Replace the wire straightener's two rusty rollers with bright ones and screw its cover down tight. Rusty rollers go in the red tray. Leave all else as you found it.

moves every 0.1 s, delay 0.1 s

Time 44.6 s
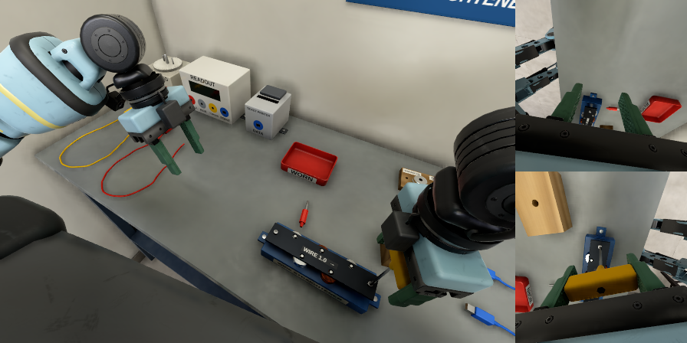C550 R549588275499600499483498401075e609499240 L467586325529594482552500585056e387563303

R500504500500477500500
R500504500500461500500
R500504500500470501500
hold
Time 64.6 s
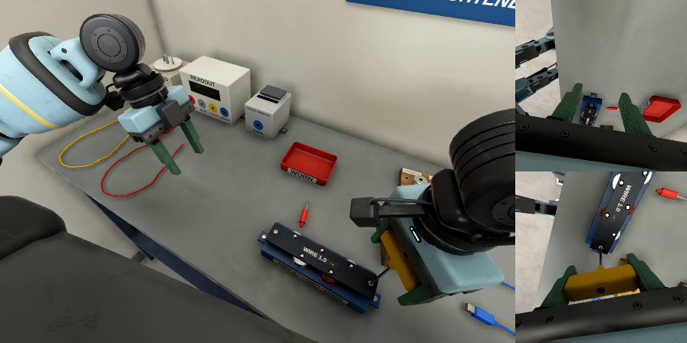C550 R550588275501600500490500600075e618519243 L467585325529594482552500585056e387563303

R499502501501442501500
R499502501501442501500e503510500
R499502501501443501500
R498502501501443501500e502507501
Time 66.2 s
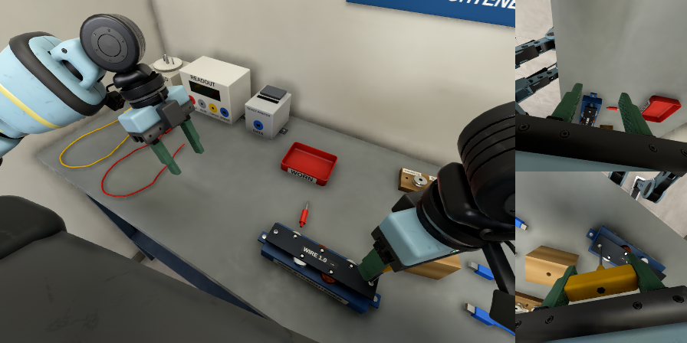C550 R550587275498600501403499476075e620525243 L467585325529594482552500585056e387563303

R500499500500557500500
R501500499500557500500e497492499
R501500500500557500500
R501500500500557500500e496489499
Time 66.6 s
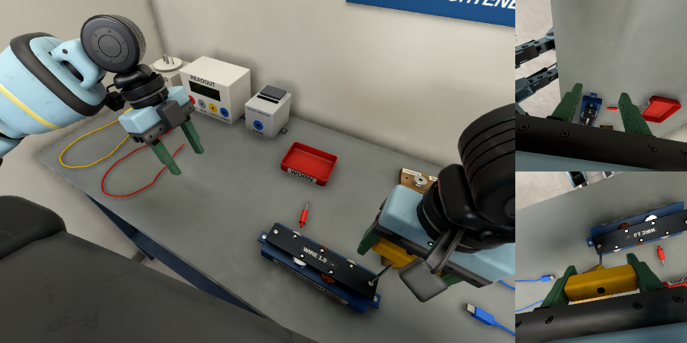C550 R550586275500600502425499566075e619521243 L467586325529594482552500585056e387563303

R501499500500557500500
R500500499500558500500e496489499
R500500499500559500500
R500500499500560500500
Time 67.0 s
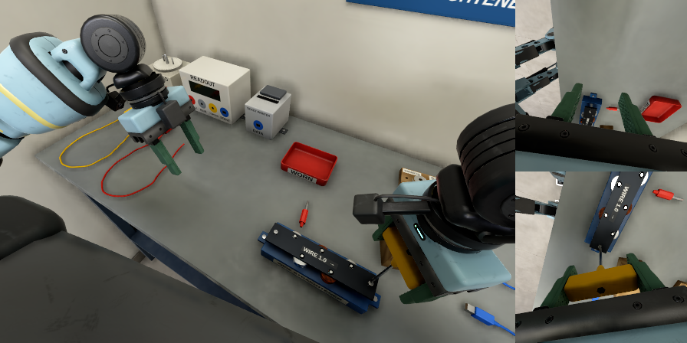C550 R550587275501600502491498600075e618517242 L467586325529594482552500585056e387563303

R500500499500560500500e495489499
R500500499500560500500
R500499500500560499500e494487499
R500500500500560499500
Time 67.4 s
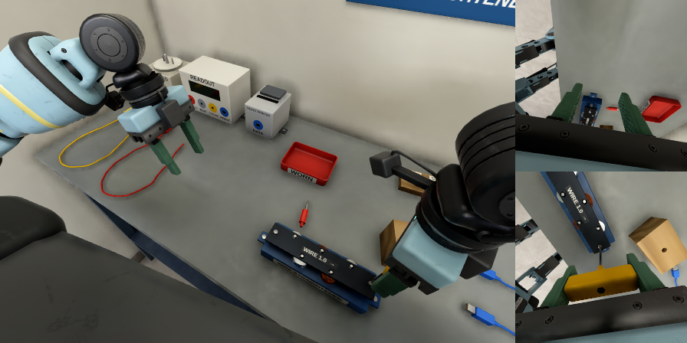C550 R550586275501600500579499561075e616512242 L467585325529594482552500585056e387563303

R500500499500560500500e494488498
R499500499500559500500
R499499500500560500500
R500500500500560499500e493485497
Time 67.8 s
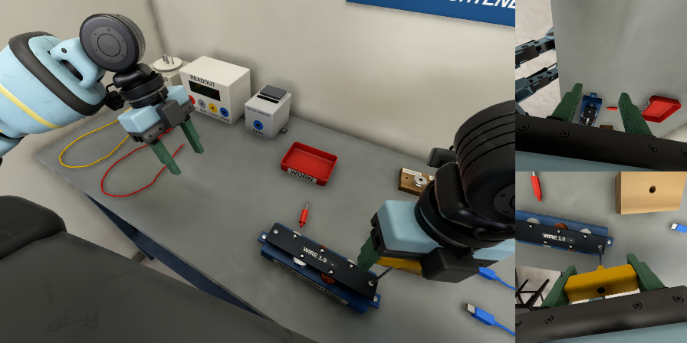C550 R550587275501600499597499476075e614507241 L467585325529594482552500585056e387563303

R500500500500560499500
R499500500500560500500
R499501500500557500500
R500501501500537500500
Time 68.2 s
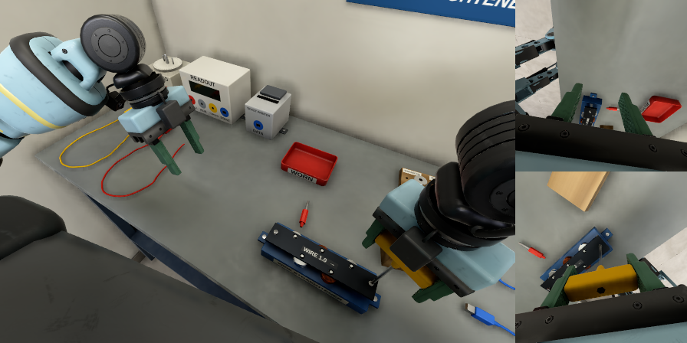C550 R550587275499600498542499409075e611501240 L467586325529594482552500585056e387563303

R500502500
R500504500500502500500e503507503
R500506500e504511505
Re503508503
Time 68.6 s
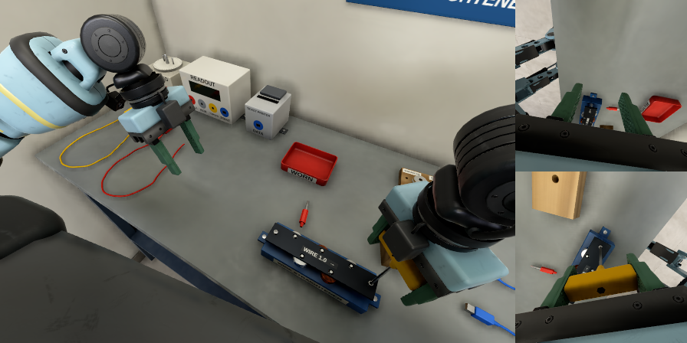C550 R550588275499600498520499402075e610501240 L467586325529594482552500585056e387563303

R500502500
hold
hold
R500502500500475500500
R501502500500450500500
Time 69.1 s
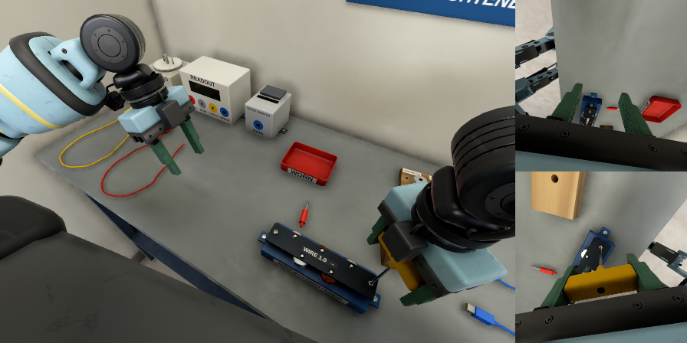C550 R550588275500600498520499402075e611503241 L467585325529594482552500585056e387563303

R501502500500440501500e507512502
R501502500500440501500
R501502500500439500500
R501502500500439500500
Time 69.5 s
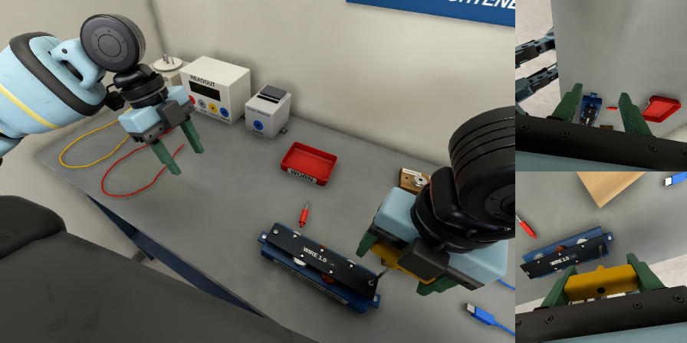C550 R550588275501600498585499447075e614508242 L467586325529594482552500585056e387563303

R501502500500439500500e505512502
R501502501500440501500e504510501
R501502501500439501500
R501502501500439500500e505510501
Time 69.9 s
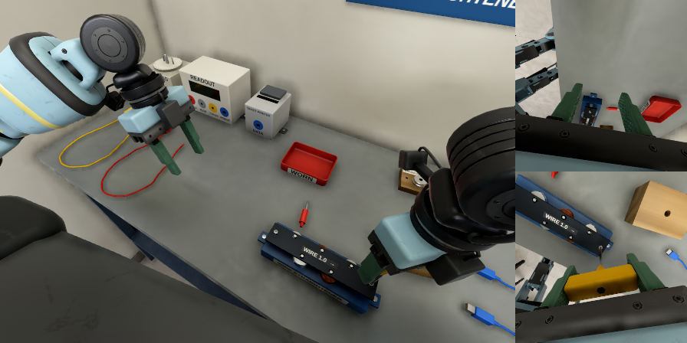C550 R550588275502600499594499533075e616513243 L467585325529594482552500585056e387563303

R501502501501439500500
R500502501501440501500e503509500
R500502502500440501500
R500502502500441500500
